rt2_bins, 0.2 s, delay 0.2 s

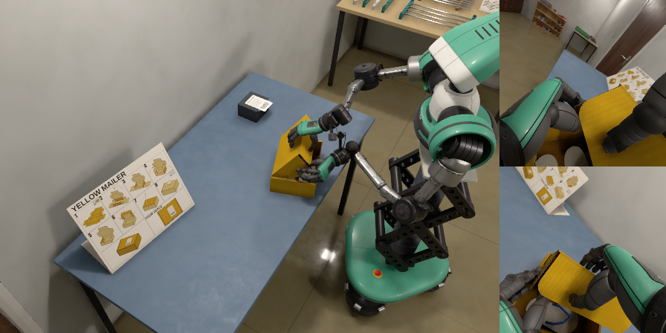R 529 46 212, 14 -1 -99, 99 -5 14, 59, tips 15 9 124, 21 83 125, 4 83 125, -13 84 122, -27 86 109. L 522 117 152, 95 -4 -32, -4 -100 -2, 0, tips 14 -39 124, 21 -51 126, 4 -52 124, -13 -51 122, -28 -49 109. Base. Camera 550 1300 1462, 10 -66 -74, -99 -15 0

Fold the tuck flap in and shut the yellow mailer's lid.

0 129 128 127 128 131 128 124 128 128 129 128 128 128 128 128 128 128 128 128 128 128 128 128 128 128 128 128 128 255 128 128 128 128 128 128 128 128 128 128 128 128 128 128 128 128 128 128
